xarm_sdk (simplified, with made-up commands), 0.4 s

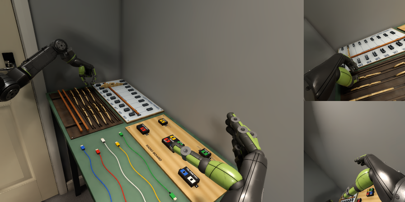R 417 -275 288, 19 98 7, 94 -20 26, 96, tips 15 -12 123, 21 106 124, 4 106 125, -13 107 122, -28 104 102. L 494 491 60, 2 -29 -96, -100 -6 0, 12, tips 15 -33 124, 24 -61 125, 6 -60 125, -10 -40 66, -21 -39 59. Base. Camera 174 -407 484, 57 67 -49, 79 -61 9
right.set_servo_cartesian([416.6, -274.9, 287.8, 74.8, -74.2, -176.3])
right.set_gripper_position(850)
right.move_thumb(14.9, -12.0, 123.1)
right.move_index(21.1, 105.6, 124.2)
right.move_middle(3.9, 106.3, 125.3)
right.move_ring(-12.6, 106.7, 121.6)
right.move_little(-28.1, 104.4, 102.2)
left.set_servo_cartesian([494.1, 490.9, 60.3, -179.8, -17.1, -86.6])
left.set_gripper_position(108)
left.move_thumb(15.1, -33.5, 123.9)
left.move_index(23.8, -60.9, 125.2)
left.move_middle(6.1, -60.4, 124.9)
left.move_ring(-9.5, -40.2, 65.5)
left.move_little(-21.3, -39.0, 59.3)
base.move(0.0, 0.0, 0.0)

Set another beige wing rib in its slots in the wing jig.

right.set_servo_cartesian([416.7, -274.9, 287.7, 74.7, -74.2, -176.2])
left.set_servo_cartesian([486.5, 489.4, 48.5, -180.1, -17.4, -91.5])
left.set_gripper_position(110)
left.move_thumb(15.1, -33.6, 123.9)
left.move_index(23.0, -60.4, 125.3)
left.move_middle(6.2, -60.6, 125.0)
left.move_ring(-9.6, -40.2, 65.0)
left.move_little(-21.0, -39.0, 58.9)
base.move(-0.1, 0.1, 0.0)
